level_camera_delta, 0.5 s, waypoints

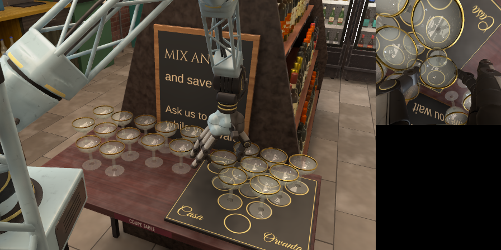R 129 614 905, 1 100 0, -99 1 -12, 79, tips 0 -53 176, 30 103 174, 0 49 178, -30 99 175. Base. Camera 721, 1 48 88, 100 -2 0

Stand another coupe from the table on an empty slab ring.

R500501500500500500504t500498500i500496502m500503500r500500500 B500500500
